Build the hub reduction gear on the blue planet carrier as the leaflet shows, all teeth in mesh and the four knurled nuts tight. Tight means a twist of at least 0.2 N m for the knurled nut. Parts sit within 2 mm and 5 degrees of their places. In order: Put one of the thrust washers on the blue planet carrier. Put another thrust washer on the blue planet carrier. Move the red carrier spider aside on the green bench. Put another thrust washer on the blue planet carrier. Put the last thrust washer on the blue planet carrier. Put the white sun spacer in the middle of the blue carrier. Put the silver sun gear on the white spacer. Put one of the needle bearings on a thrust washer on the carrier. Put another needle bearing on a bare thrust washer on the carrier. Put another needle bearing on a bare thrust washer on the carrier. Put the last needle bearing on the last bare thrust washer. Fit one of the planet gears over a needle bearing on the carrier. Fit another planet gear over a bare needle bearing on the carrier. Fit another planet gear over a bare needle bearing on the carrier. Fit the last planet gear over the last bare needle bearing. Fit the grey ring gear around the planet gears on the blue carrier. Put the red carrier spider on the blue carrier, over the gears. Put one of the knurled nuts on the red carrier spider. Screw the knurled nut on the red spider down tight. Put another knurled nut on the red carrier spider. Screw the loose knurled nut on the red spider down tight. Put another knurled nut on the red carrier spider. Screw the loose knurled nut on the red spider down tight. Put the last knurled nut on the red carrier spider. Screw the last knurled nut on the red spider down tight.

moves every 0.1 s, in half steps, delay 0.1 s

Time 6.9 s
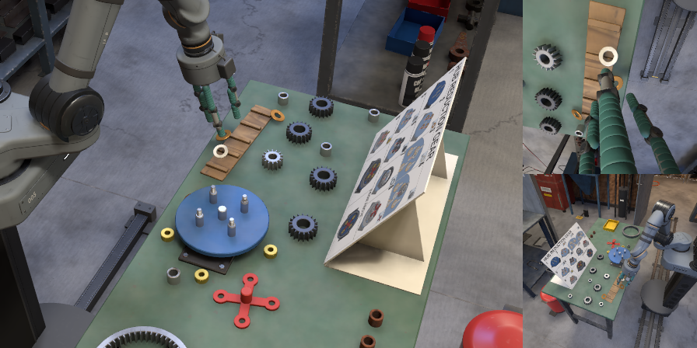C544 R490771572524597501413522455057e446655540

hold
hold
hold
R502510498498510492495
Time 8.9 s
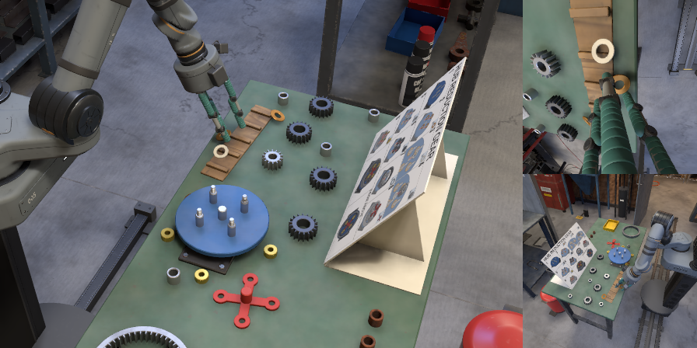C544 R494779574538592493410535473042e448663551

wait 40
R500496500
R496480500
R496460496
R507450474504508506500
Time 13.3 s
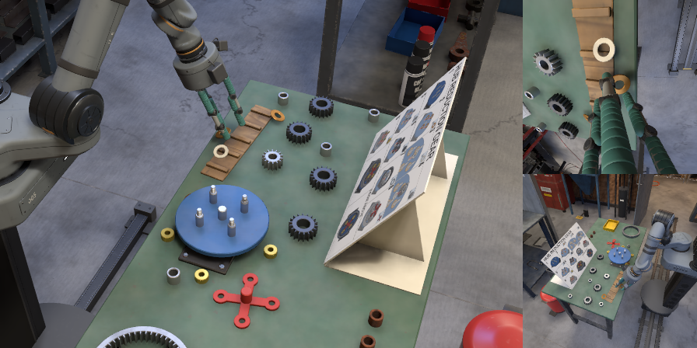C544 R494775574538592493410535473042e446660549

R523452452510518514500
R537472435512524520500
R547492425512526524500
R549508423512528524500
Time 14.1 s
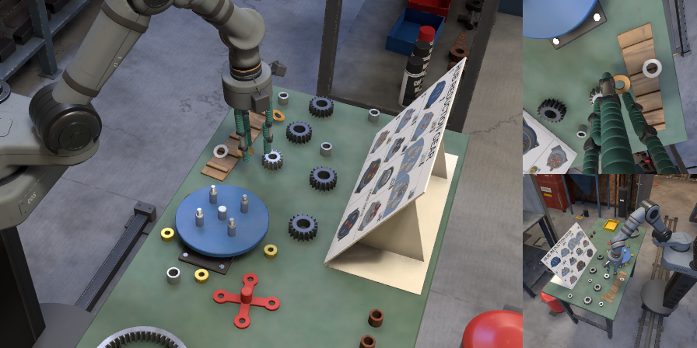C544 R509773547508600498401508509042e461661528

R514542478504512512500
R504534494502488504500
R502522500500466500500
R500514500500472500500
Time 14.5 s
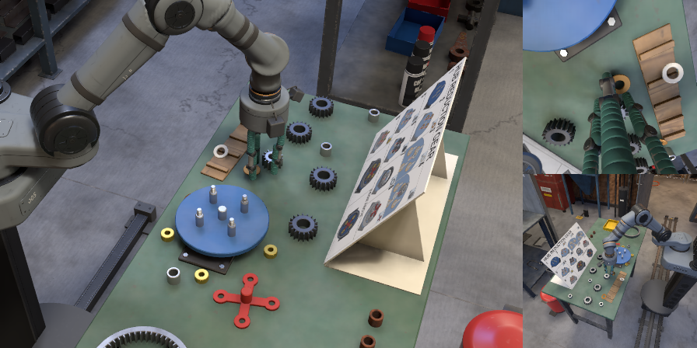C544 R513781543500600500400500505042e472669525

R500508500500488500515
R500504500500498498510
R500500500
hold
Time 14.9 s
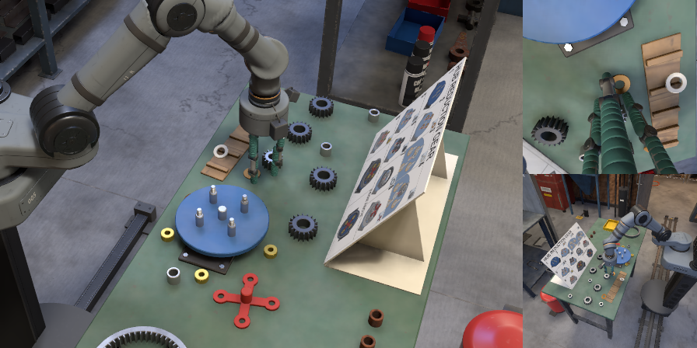C544 R513782543500600500400500500042e472669525

hold
hold
hold
hold
R490500500500500502500
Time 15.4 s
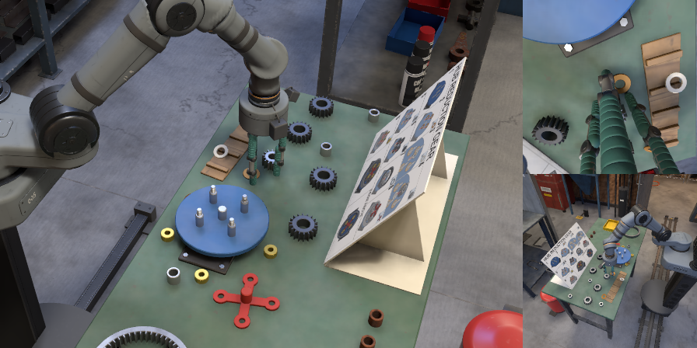C544 R513782543500600500400500500052e472669525

R480498500
R476500500
R476502502
R486504502
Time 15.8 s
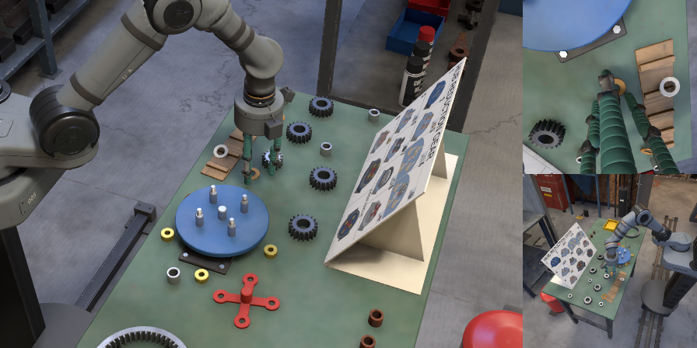C544 R509782543500600500400500500052e470668525

R496504502
hold
hold
R500502500500500500490
R500502500500500500490
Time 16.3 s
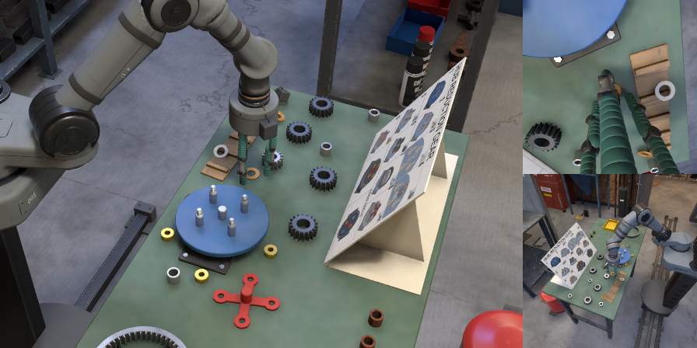C544 R507783543500600500400500500052e469667525

R500502500500500500490
R500502500500500500484
hold
hold
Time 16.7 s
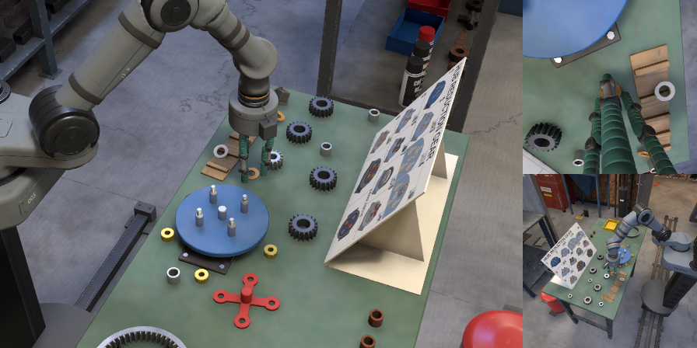C544 R507783543500600500400500500037e469667525

hold
hold
R500500500
R500484500
R498462498
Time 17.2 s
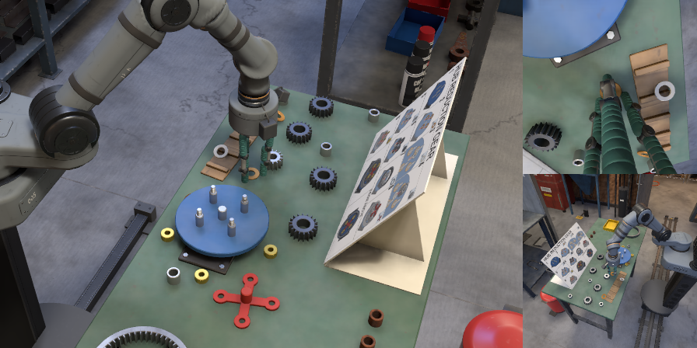C544 R507782543500600500400500500036e469667525

R492436488
R484422476
R475428458
R463444439
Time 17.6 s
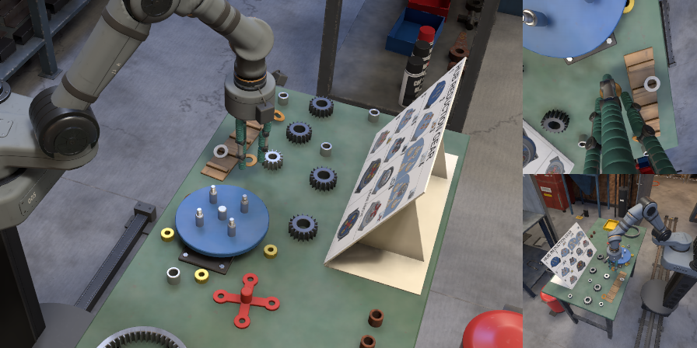C544 R505768540501600500400501500036e462660521

R455460427
R450470421
R448480421
R449488425
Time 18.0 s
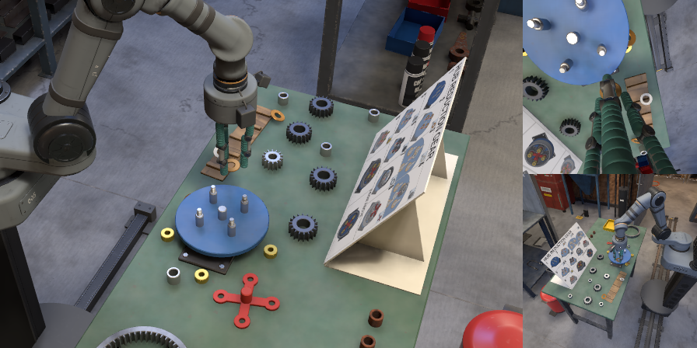C544 R495760524501600501400501500036e451652509

R461500439
R475508460
R488508480
hold
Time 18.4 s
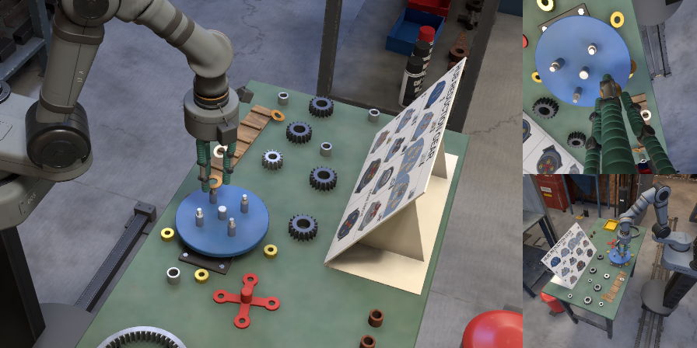C544 R488760512500600500400500500036e443649501

hold
R500500500
R500504500
R502516500
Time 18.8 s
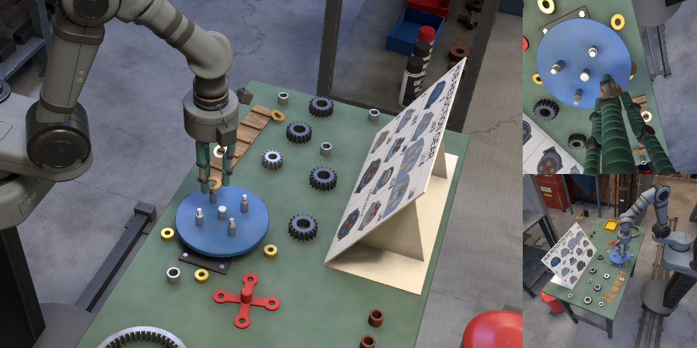C544 R488760512500600500400500500036e443650501

R504530500
R504540500
R502544500
R500538498
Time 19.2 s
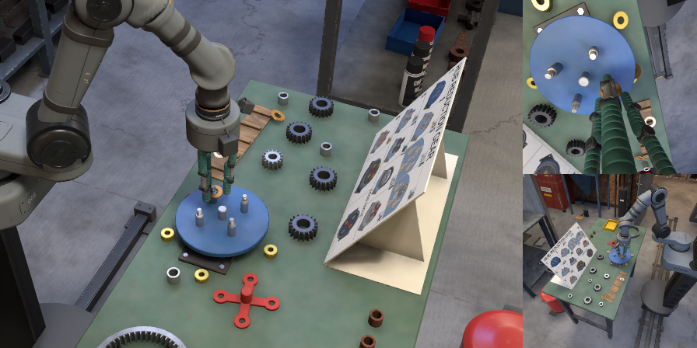C544 R488767512499600500400499500036e448651502

R502530498
R500516498
hold
hold
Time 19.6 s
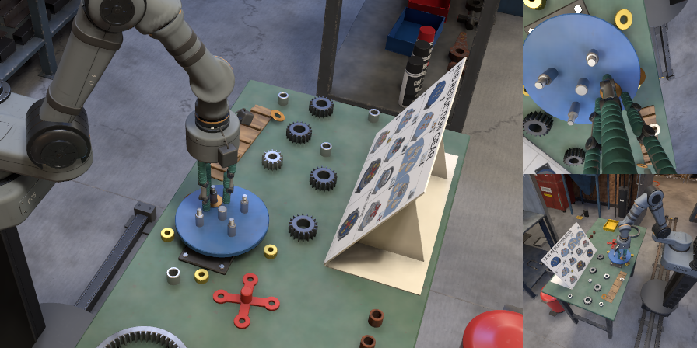C544 R488773512500600500400500500036e452653503

R502500500500500500515
R502500500500500500506
hold
hold
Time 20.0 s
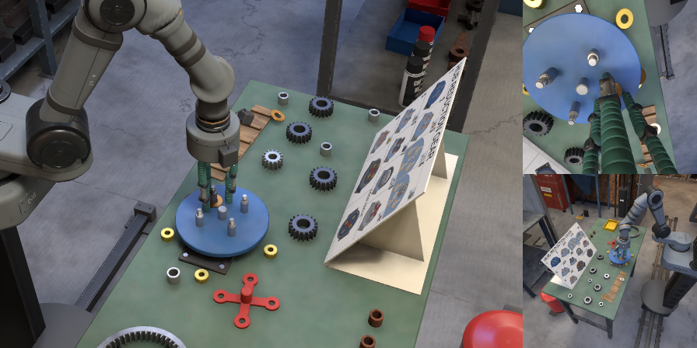C544 R489772512500600500400500500042e452653503

R498496500
R498482500
R500462502
R500440502
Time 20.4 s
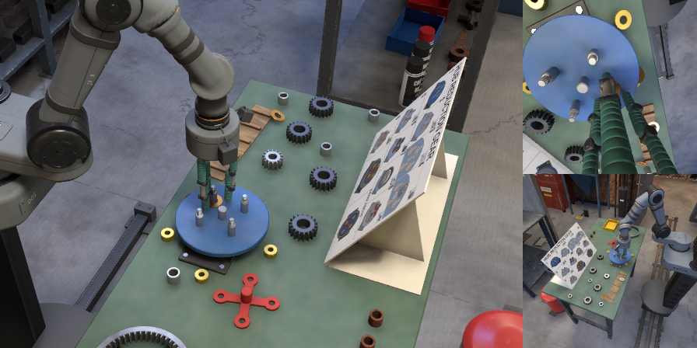C544 R488770512500600500400500500043e451652503

R498426500
R498430500
R500446500
R502470500
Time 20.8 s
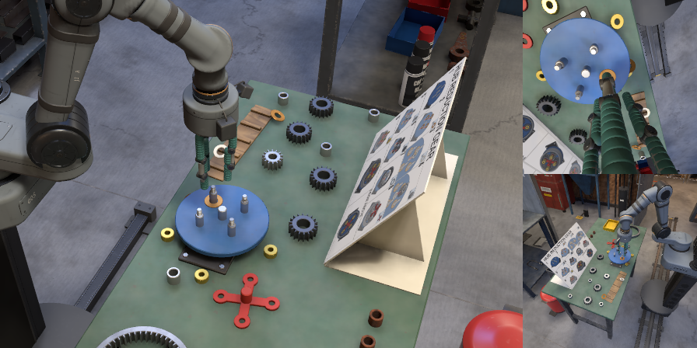C544 R488755512501600500400501500043e441649500

hold
hold
hold
B500501500
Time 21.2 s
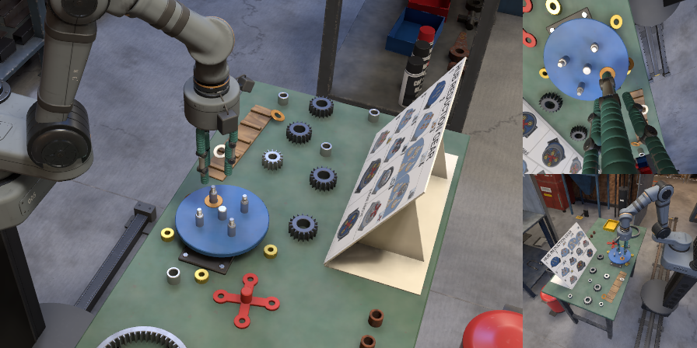C544 R488753512500600500400500500043e439648500

B501505500
B501514500
B500525500
B500535500
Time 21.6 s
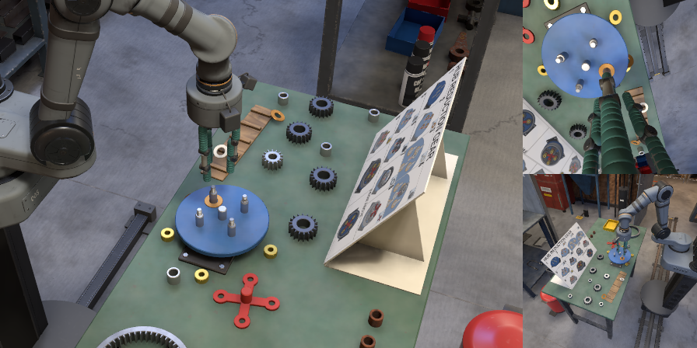C544 R490753515500600501400500500043e440648502

B500544500
B500552501
B500558501
B501563500
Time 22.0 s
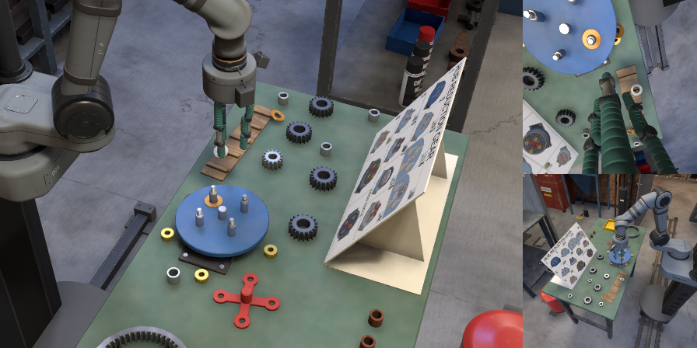C544 R497753535500600500400500500043e447648519

B501566500
B500567500
B500567501
B501566501
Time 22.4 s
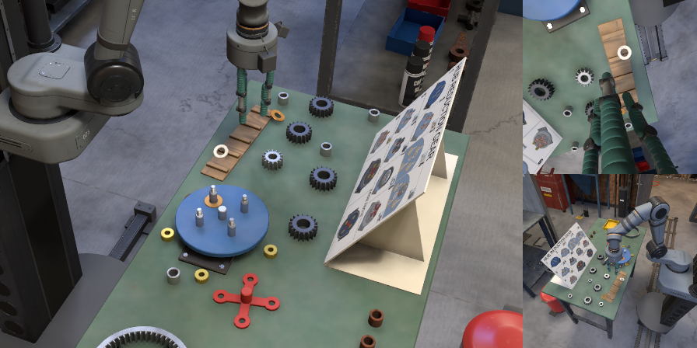C544 R508753566500600500400500500042e459648553

B501563500
B500558500
B500553500
B501545500
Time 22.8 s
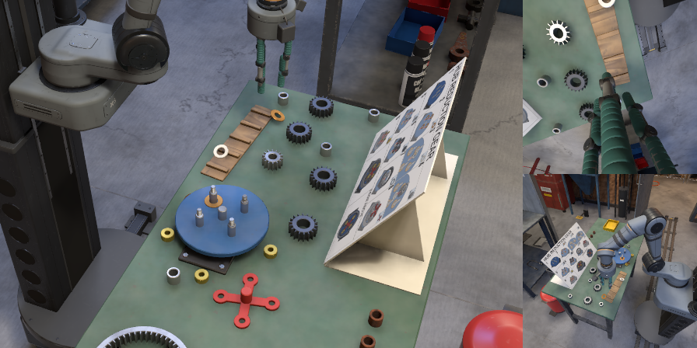C544 R516753587500600500400500500042e466648572

B501536500
B500527501
B500517501
hold
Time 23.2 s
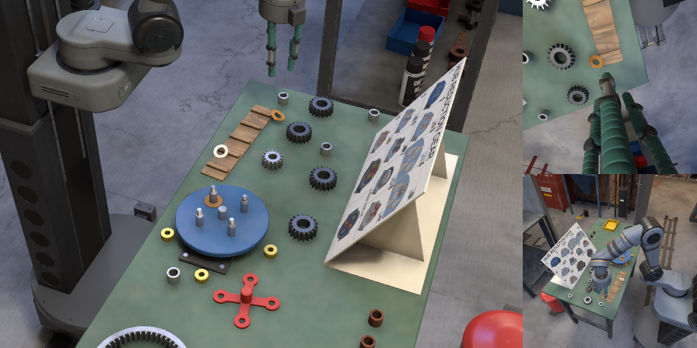C544 R521753602500600500400500500042e473648589

hold
hold
hold
hold
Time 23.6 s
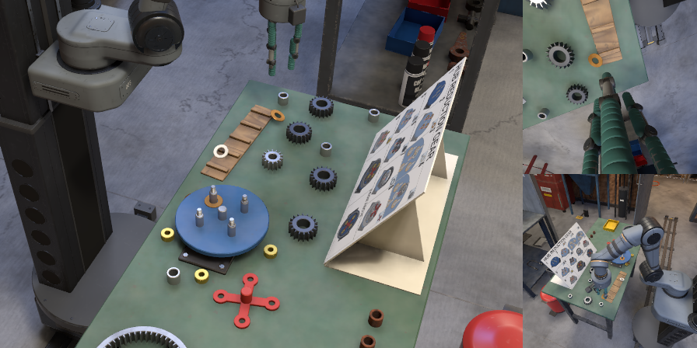C544 R521753601500600500400500500043e472648589

hold
hold
R502514492502482510513
R504528486504460520500
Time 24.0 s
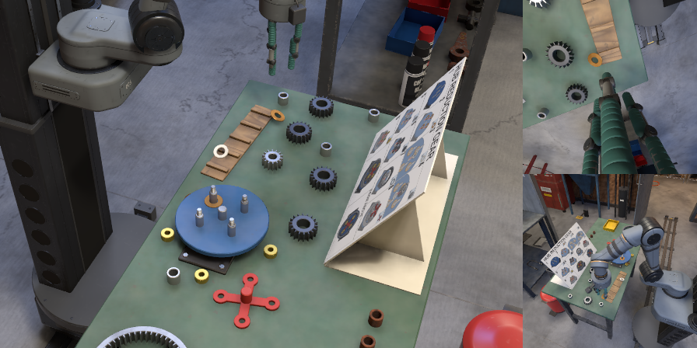C544 R521753601499600500400499498043e473648589

R508540478507446526500
R509544474511440530500
R507546474513438532500
R508546476517440532500
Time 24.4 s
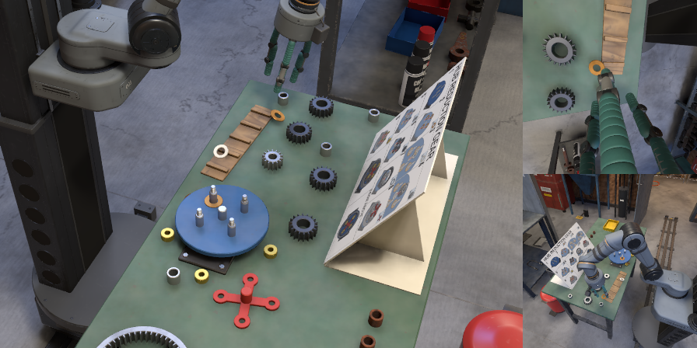C544 R523761597477597502411480458056e489655588

R508542480519446528500
R506536480520454522500
R502520488512474512500
R500506496504490502500
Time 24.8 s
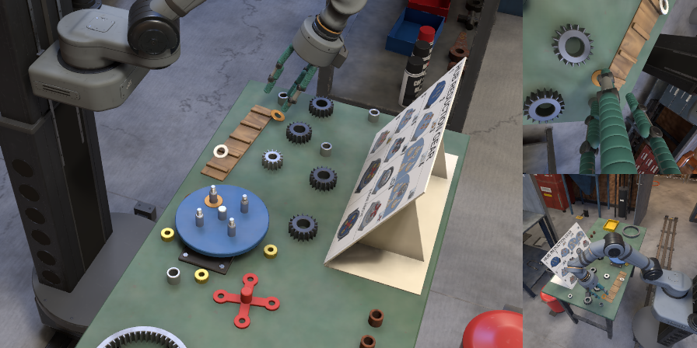C544 R524770592457590502439473426056e508670586

hold
hold
R496512500500498496500
R490526498502494492500
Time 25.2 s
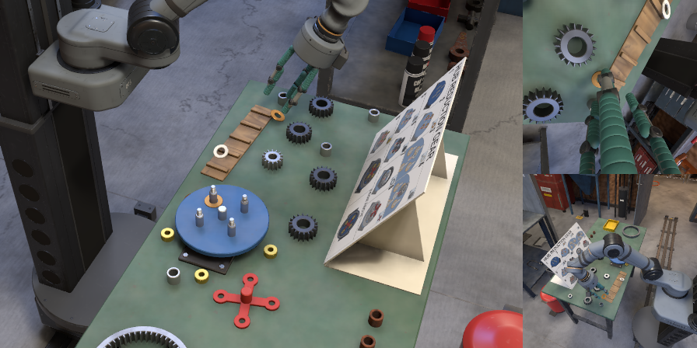C544 R524770592458591502440473425056e508670586

R486534500502492490500
R486538500502492492500
R490534502500494494500
R492524500
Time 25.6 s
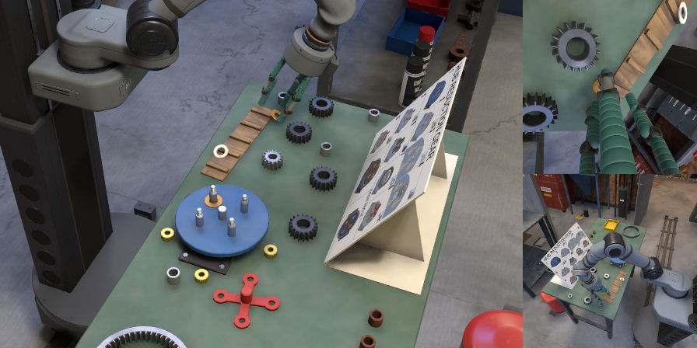C544 R521778592463593501443478421056e506669586

R496512500
R498504500500500500476
hold
hold
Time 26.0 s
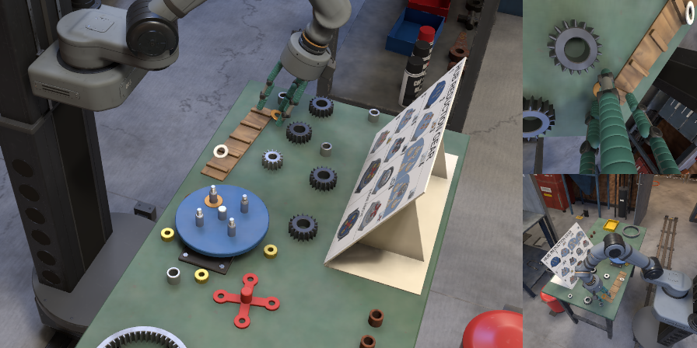C544 R521780592464593500443478421053e506669587

hold
hold
hold
hold
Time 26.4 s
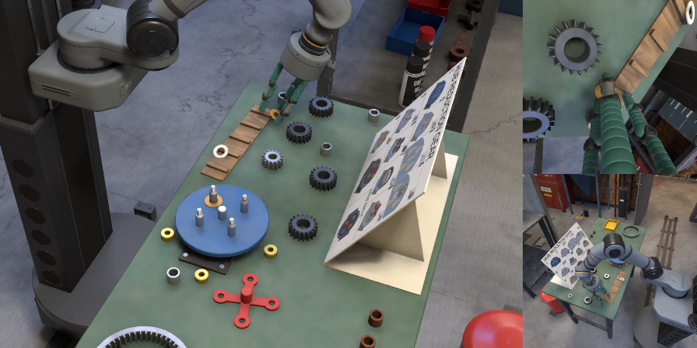C544 R521780592464593500443478421042e507669587

hold
R500496500
R502484500
R506468498500502498500
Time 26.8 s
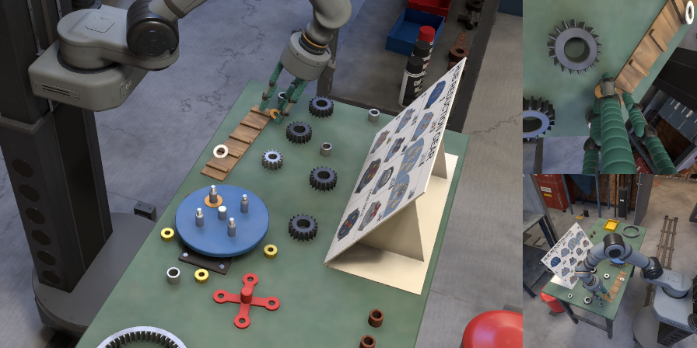C544 R521780592464593500443478421042e506669587

R512454498496510492500
R514450502494520486500
R514468520492526480500
R513492532491530474500
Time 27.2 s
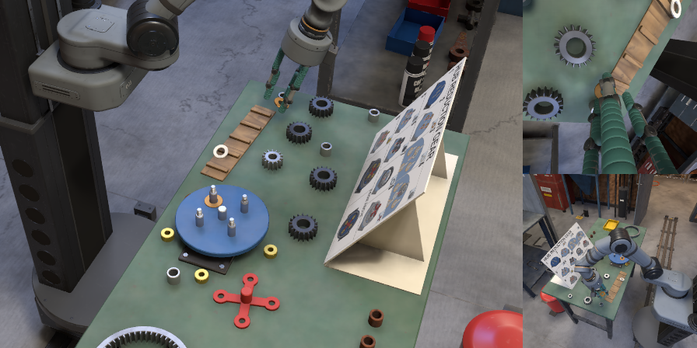C544 R523770593472596501433481428042e500663586

R509520530491532472500
R506538520495534472500
R504544506499532474500
R504538500498528478500
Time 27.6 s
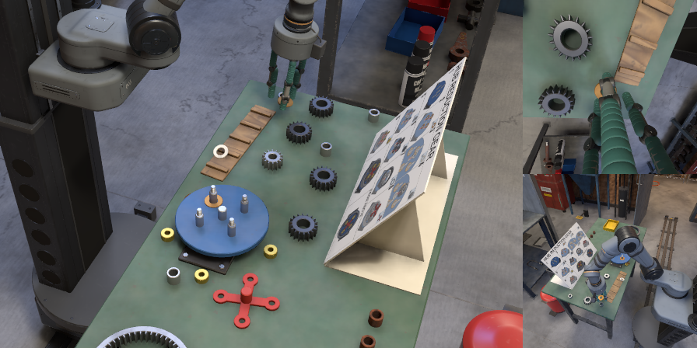C544 R525776598492600500415493447042e493658590

R502530500500524486500
R500524502500518496500
R500516500500510500500
R500508500500504500514
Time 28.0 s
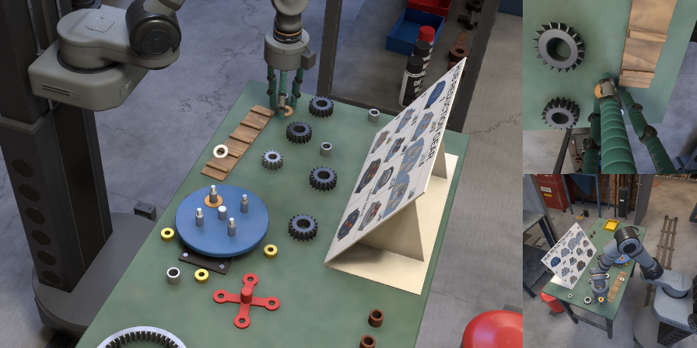C544 R525782598500600500408500462042e494659591

R498504500500500500510
hold
hold
hold
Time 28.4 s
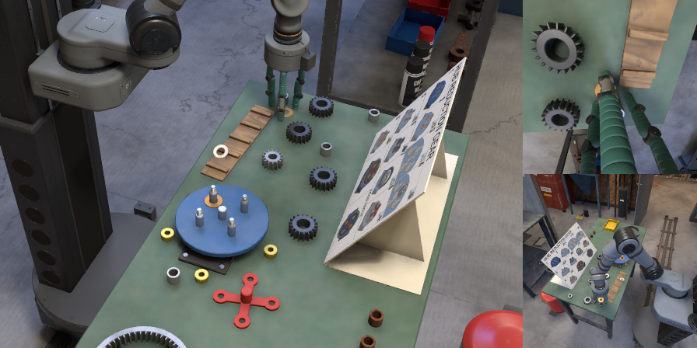C544 R525783598500600500407500462052e494659591

hold
R502500496
R506500494
R508500492
R508500494
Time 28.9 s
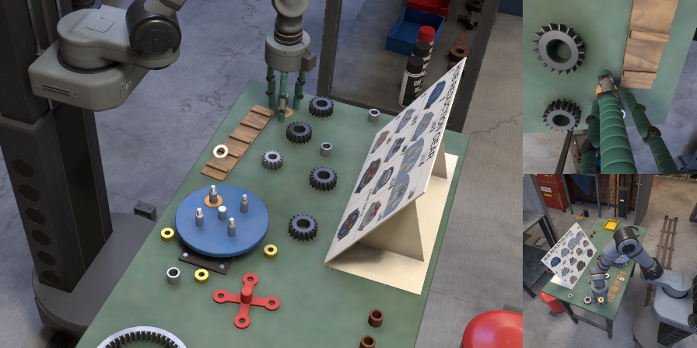C544 R526783598500600500407500462052e495659590

R506502496
R502504498
hold
R502506500
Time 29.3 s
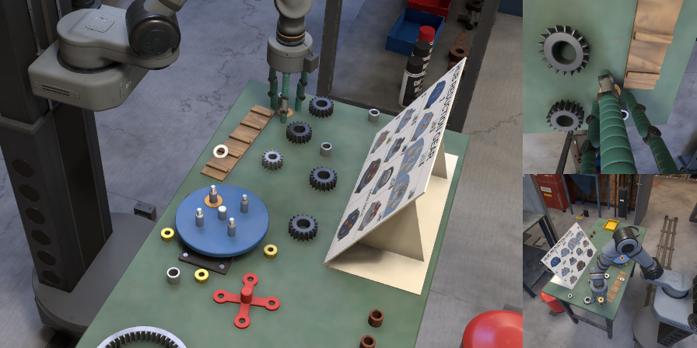C544 R527783597500600500407500462052e495660590

R502506500500500500490
R502506500500500500490
R502506500500500500490
R500506500500500500482
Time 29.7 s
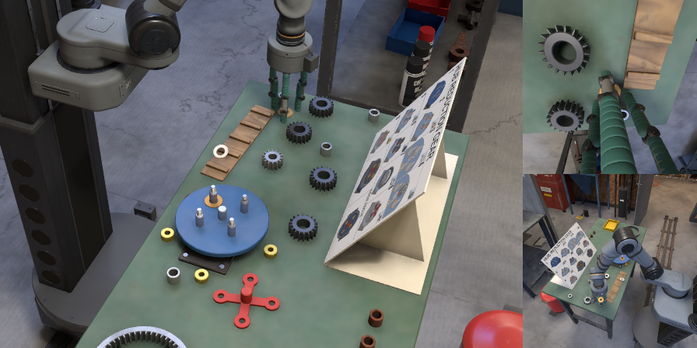C544 R527783597500600500407500462046e495660590

hold
hold
R502502498
R500484496
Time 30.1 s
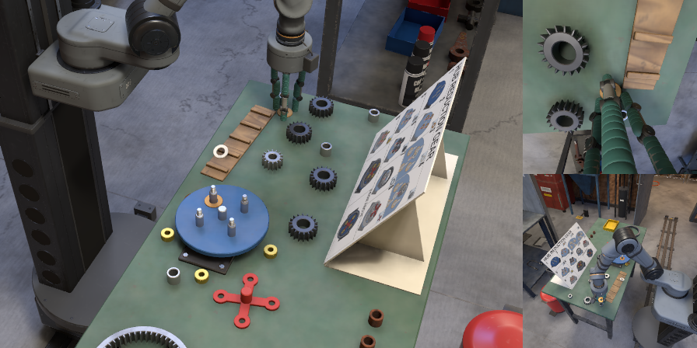C544 R527783597500600500407500462036e495659590

R496462486
R487450456
R477450426
R476460410
